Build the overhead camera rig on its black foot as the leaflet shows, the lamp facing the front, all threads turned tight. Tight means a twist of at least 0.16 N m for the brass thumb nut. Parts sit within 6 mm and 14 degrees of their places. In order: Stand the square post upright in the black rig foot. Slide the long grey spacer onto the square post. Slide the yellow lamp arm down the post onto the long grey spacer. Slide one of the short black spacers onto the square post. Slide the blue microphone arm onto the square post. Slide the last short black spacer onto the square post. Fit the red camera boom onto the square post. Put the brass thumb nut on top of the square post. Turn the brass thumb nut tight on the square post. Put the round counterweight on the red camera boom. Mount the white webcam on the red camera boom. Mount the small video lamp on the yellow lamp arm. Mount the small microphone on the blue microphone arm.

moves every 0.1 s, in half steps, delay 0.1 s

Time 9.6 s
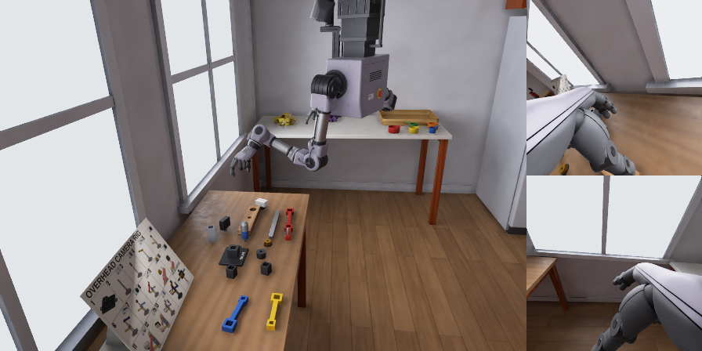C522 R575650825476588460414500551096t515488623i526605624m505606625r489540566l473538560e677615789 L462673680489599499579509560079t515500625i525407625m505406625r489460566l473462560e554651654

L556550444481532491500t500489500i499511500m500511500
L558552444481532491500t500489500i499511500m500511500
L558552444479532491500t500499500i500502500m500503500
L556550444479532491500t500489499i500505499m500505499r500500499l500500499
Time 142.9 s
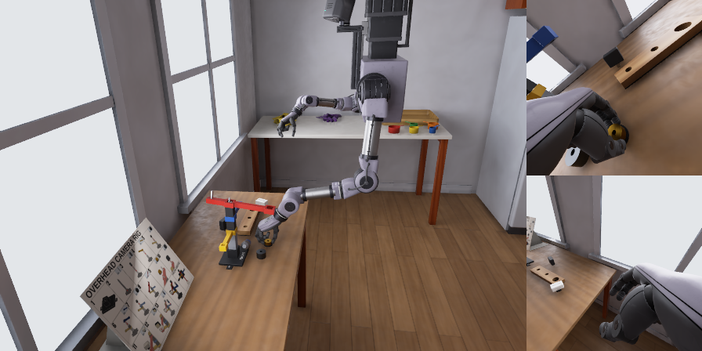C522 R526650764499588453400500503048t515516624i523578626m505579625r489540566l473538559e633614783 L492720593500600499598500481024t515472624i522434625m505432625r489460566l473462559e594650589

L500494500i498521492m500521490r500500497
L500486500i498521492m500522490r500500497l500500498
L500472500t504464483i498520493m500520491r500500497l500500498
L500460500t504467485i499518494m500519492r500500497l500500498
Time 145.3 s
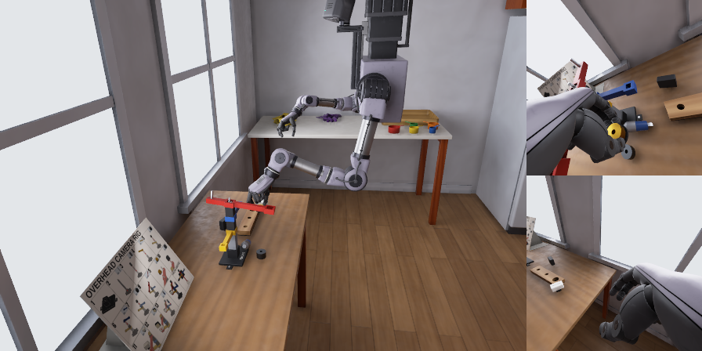C522 R526650764499588453400500503048t515516624i523578626m505579625r489540566l473538559e633614783 L484672588506600496595496530022t515470624i522434625m505432625r488457556l472460551e582649592

L440414467498462504500
L437426464498462504500
L433438459497462505500
L427448459498462508500
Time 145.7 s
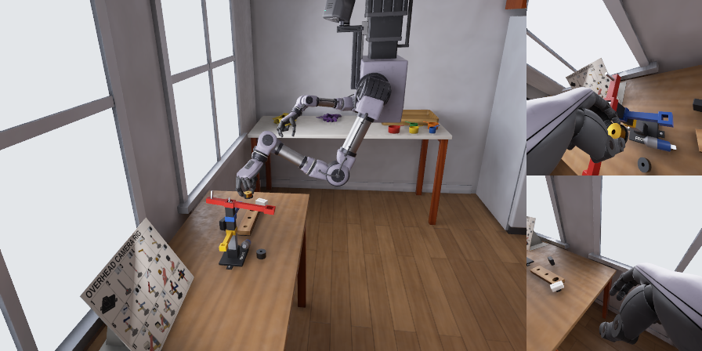C522 R526650764499588453400500503048t515516624i523578626m505579625r489540566l473538559e633614783 L473654582504600497584498554022t515470624i522434625m505432625r488457556l472460551e564643594

L431464463498468508500
L444484469499474506500
L464498478500482504500
L481508489
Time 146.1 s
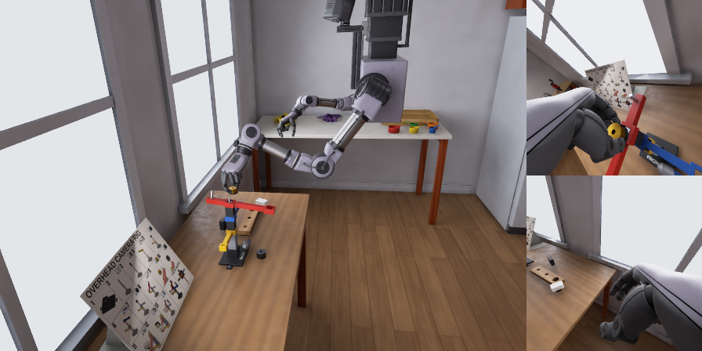C522 R526650764499588453400500503048t515516624i523578626m505579625r489540566l473538559e633614783 L459646574501600497569502573022t515470624i522434625m505432625r488457556l472460551e549634594

L494508495499498502500
hold
hold
hold
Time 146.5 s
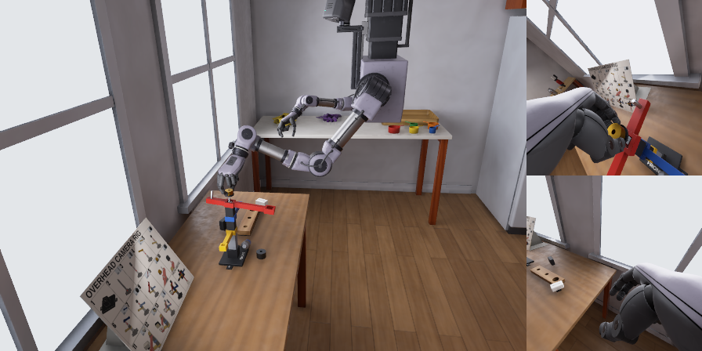C522 R526650764499588453400500503048t515516624i523578626m505579625r489540566l473538559e633614783 L456647572499600497566503575022t515470624i522434625m505432625r488457556l472460551e548633594

L497502501498500499500
L496506500
L494510499498500499500
L496512498
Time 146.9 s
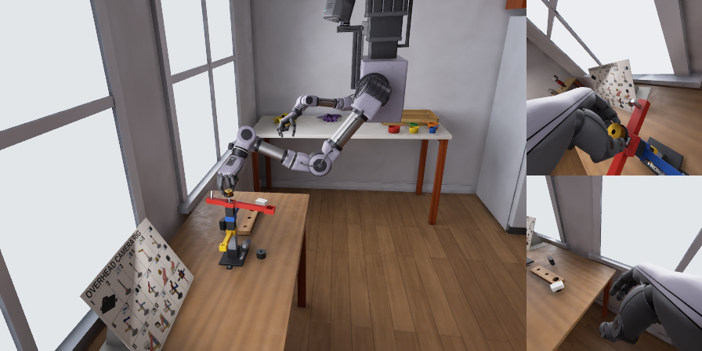C522 R526650764499588453400500503048t515516624i523578626m505579625r489540566l473538559e633614783 L456648572500600496566503575022t515470624i522434625m505432625r488457556l472460551e548633595

L498512499
L500510500
L500510500
L500510500
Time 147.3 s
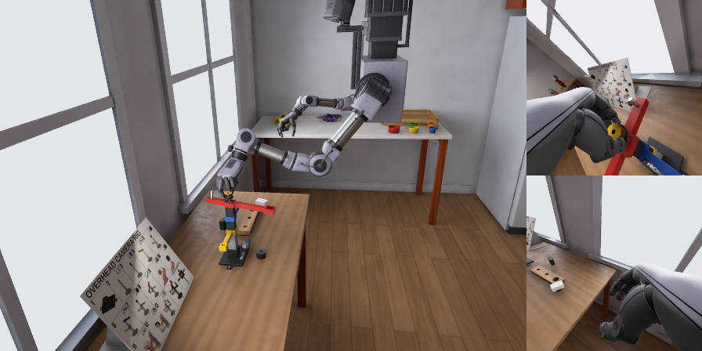C522 R526650764499588453400500503048t515516624i523578626m505579625r489540566l473538559e633614783 L455650572500600496566503575022t515470624i522434625m505432625r488457556l472460551e548633595

L500500500
L504498502i499512496m500514494
L502500501
Lt502476492
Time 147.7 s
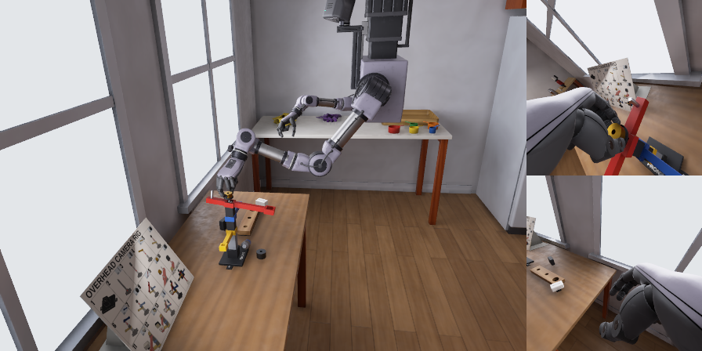C522 R526650764499588453400500503048t515516624i523578626m505579625r489540566l473538559e633614783 L455650572500600496566503575022t515470624i522435625m505432625r488457556l472460551e548633595

hold
hold
L502498501t502474491
L502496501
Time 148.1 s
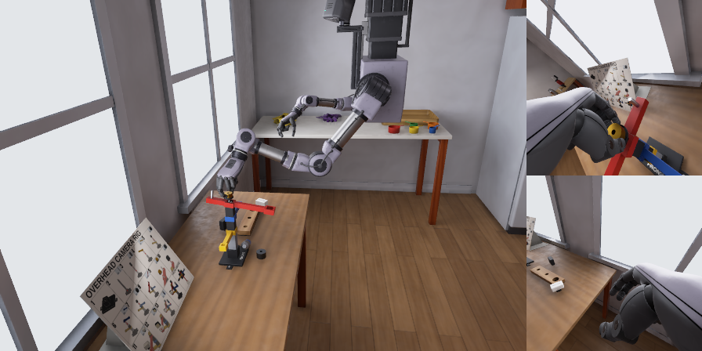C522 R526650764499588453400500503048t515516624i523578626m505579625r489540566l473538559e633614783 L455650572500600496566503575022t515471624i522435625m505433624r488457556l472460551e548633595

L500492500
L500490500
L500490500
L500492500
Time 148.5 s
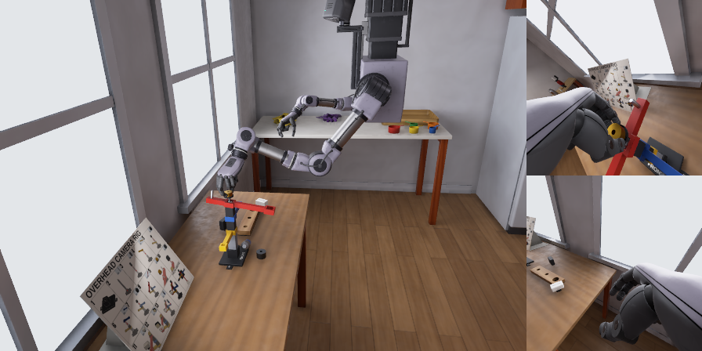C522 R526650764499588453400500503048t515516624i523578626m505579625r489540566l473538559e633614783 L456649572500600496566503575022t515471624i522435625m505433624r488457556l472460551e548633595

hold
hold
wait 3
L500502500
L503504499502498501500
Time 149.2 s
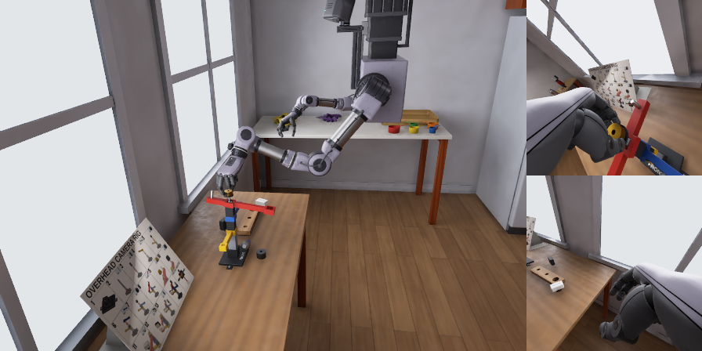C522 R526650764499588453400500503048t515516624i523578626m505579625r489540566l473538559e633614783 L456648572500600496566503575022t515471624i522435625m505433624r488457556l472460551e547632595

L503506499
L501508498
L500510500
L500512500
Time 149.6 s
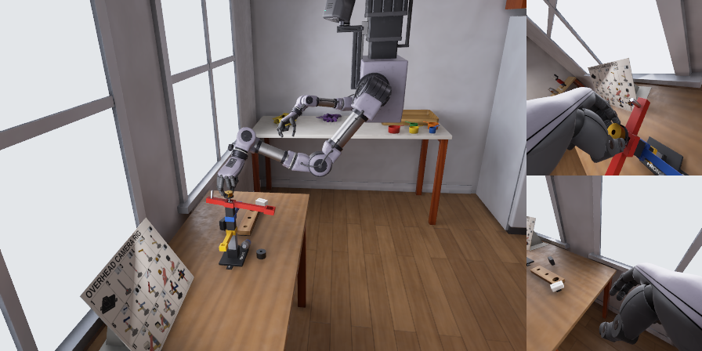C522 R526650764499588453400500503048t515516624i523578626m505579625r489540566l473538559e633614783 L456650572500600496565503576022t515471624i522435625m505433624r488457556l472460551e548633594

L500510500
L500510500
L500508500
L500510500
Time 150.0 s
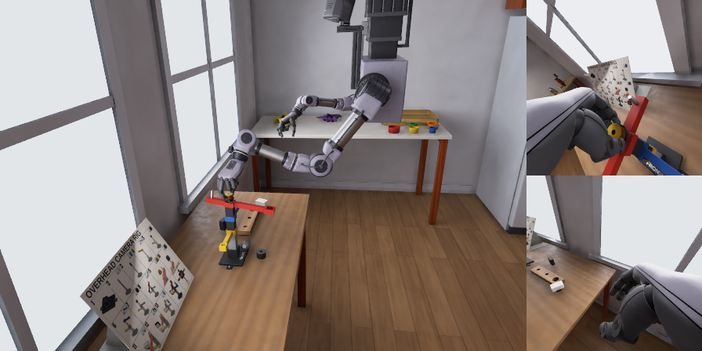C522 R526650764499588453400500503048t515516624i523578626m505579625r489540566l473538559e633614783 L456652572500600496565503576022t515471624i522435625m505433624r488457556l472460551e549633594

L500508500
L500510500
L500506500
L500500500
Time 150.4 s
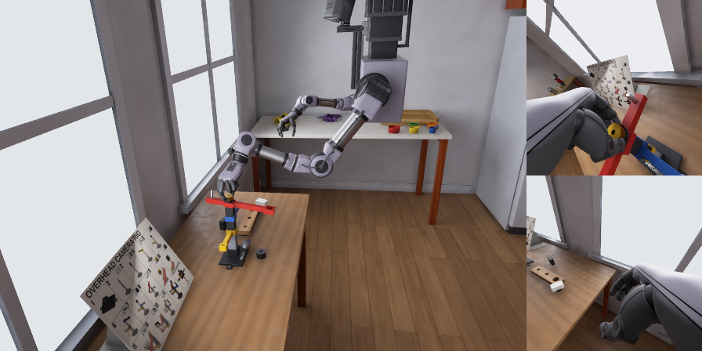C522 R526650764499588453400500503048t515516624i523578626m505579625r489540566l473538559e633614783 L456653572499600496565503576022t515471624i522435625m505433624r488457556l472460551e549634594

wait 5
L500500500500502500500
L502500496503510499500t503475491
L501500494504520500500
L501500489504526500500
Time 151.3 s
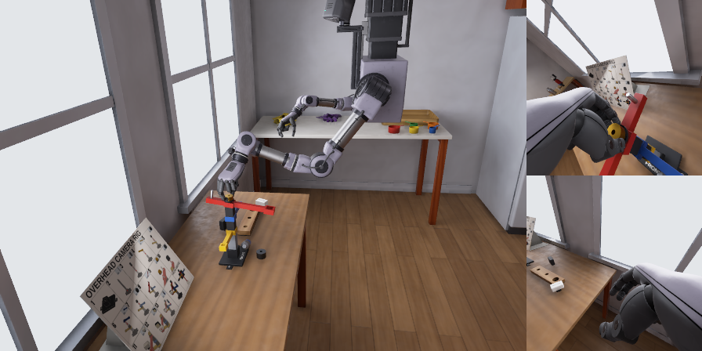C522 R526650764499588453400500503048t515516624i523578626m505579625r489540566l473538559e633614783 L456653572500600497567502574022t515471624i522435625m505433624r488457556l472460551e549634594

L500500491504530500500
L501500494503554499500
L502500496501582498500
L501500498500598500500
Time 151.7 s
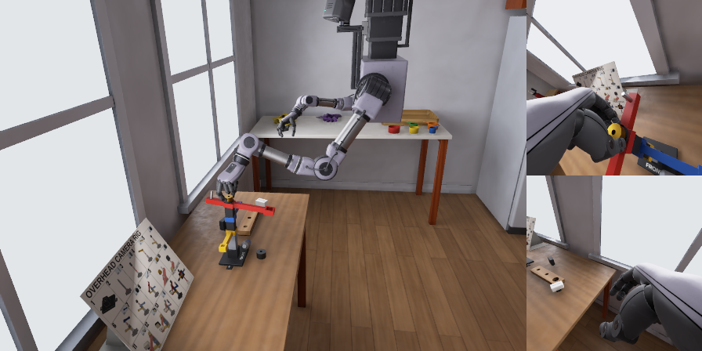C522 R526650764499588453400500503048t515516624i523578626m505579625r489540566l473538559e633614783 L456653571500600500583500555022t516471624i522435625m505433624r488457556l472460551e553635586

L500500500500600500500
L500500500502600501500t502476491i499511497m500513495
L500500500502602501500
L499500497502602501500
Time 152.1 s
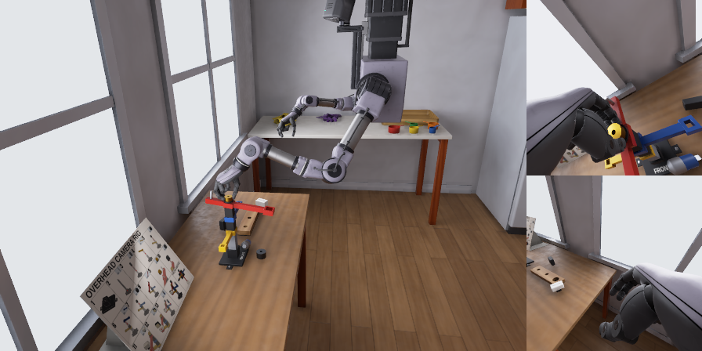C522 R526650764499588453400500503048t515516624i523578626m505579625r489540566l473538559e633614783 L456653571501600500599499489022t516471624i522435625m505433624r488457556l472460551e556631569

L498500499502600501500
L498500499500602500500
L500500500500598500500t500482495i500508498m500510497
L500500500503576499500t500494498i500503499m500503499
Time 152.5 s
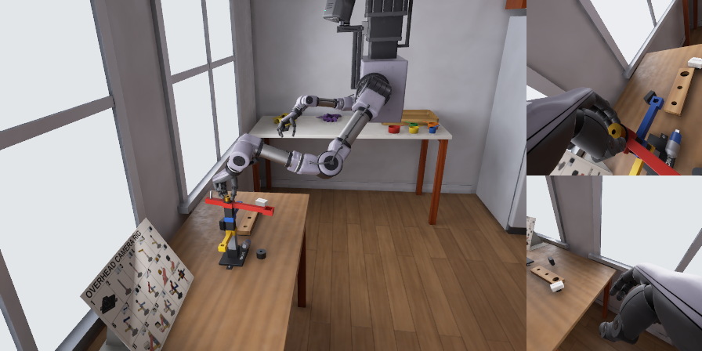C522 R527650764499588453400500503048t515516624i523578626m505579625r489540566l473538559e633614783 L456653570500600499568499427022t517471624i522435625m505433624r488457556l472460551e549621563

L500500500503548499500t500501500i500499500m500499500
L500500500500502500500
L500500500498462499500i500499500m500499500
L503502499498422499500t499500500i500499500m500499500
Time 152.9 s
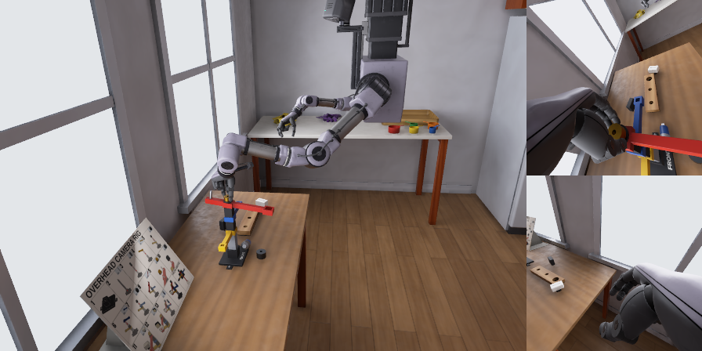C522 R526650764499588453400500503048t515516624i523578626m505579625r489540566l473538559e633614783 L456653570500600500537500407025t517472624i522433625m505432625r488457556l472460551e540614566

L499502502500396500500t500502500i500497500m500497500
L501502503502384501500t500506500i501495500m500494500r500501503l500501502
L499500502502380501500t500507500i501494500m500496500r500503506l500502505
L499500502499382502500t499505500i500496500r500503506l501502506
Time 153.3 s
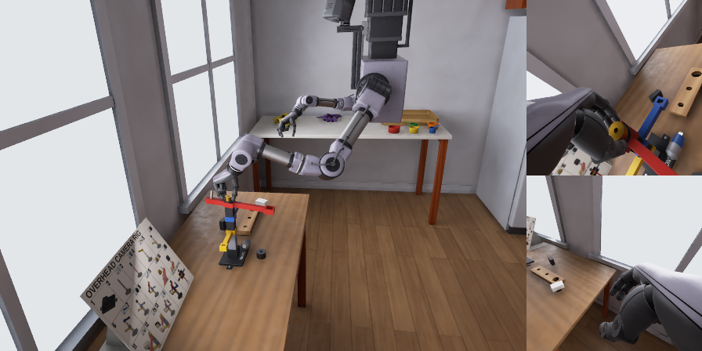C522 R527650764499588453400500503048t515516624i523578626m505579625r489540566l473538559e633614783 L456654570501600500587499451032t516475624i523430625m505428625r488457556l472460551e554626563

L499500502499380502500t499501500i500499500m500501500r500502506l500501505
L499500502500382500500i500501500r500500505l500500504
L500500500498384499500
L499500502498384499500r500500502
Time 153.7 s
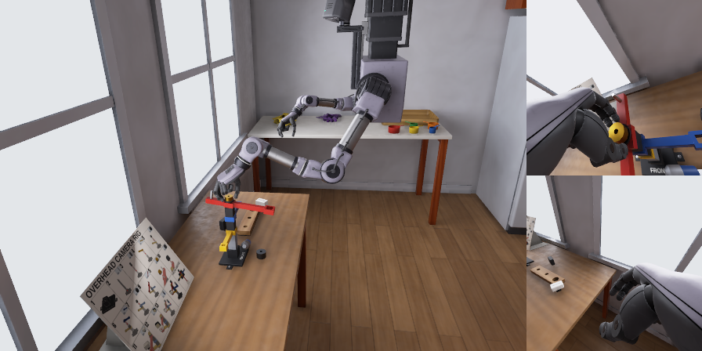C522 R527650764499588453400500503048t515516624i523578626m505579625r489540566l473538559e633614783 L456653570500600501595500533038t515479624i523426625m505427625r489460564l473462558e556635578

L499502502499382497500
L499500502499380497500
L499498502497382496500t500499500i500501500
L499500502497384496500t500495500i500505500m500504500
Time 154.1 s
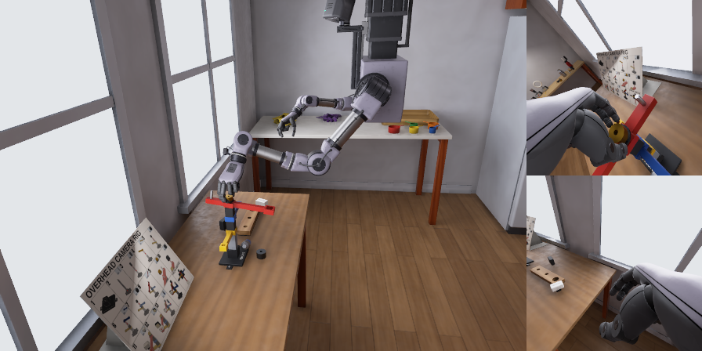C522 R527650764499588453400500503048t515516624i523578626m505579625r489540566l473538559e633614783 L456654570499600502540499592037t515479624i523427625m505427625r489460566l473462559e544630596

L501500503499388497500t500492500i499508500m500508500
L501498503499412497500t500489500i499510500m500510500
L501498503499446497500t500497500i500501500m500501500
L502500501499494497500t501488496i500503498m500503498r500500498l500500499
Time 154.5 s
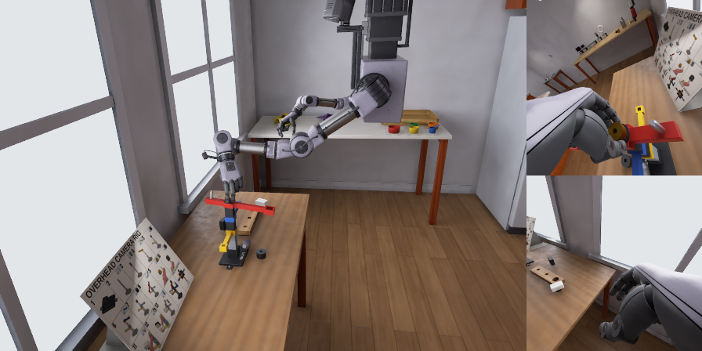C522 R526650764499588453400500503048t515516624i523578626m505579625r489540566l473538559e633614783 L456654570499600501467499594026t515474625i522433626m505433625r489460566l473462559e529613603

L500500500500538500500t503478492i499507497m500507496r500500497l500500497
L502502501500578500500t503476491i499511496m500511495
L501500498500604500500r500500497
L501500498500614500500t501478492i499513496m500513495r500500497l500500498
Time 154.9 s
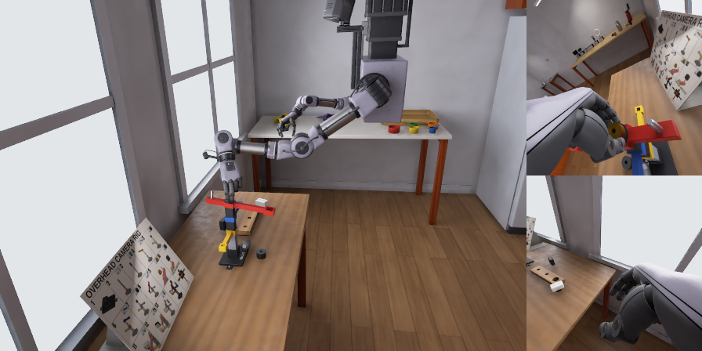C522 R526650764499588453400500503048t515516624i523578626m505579625r489540566l473538559e633614783 L456654571500600500485500599023t516470623i522433625m505432624r489460563l473462557e533618603

L501498498500616500500i499513497l500500498
L501498498500618500500r500500497l500500498
L501498498502616501500i499512497m500512496l500499498
L498498499502618501500
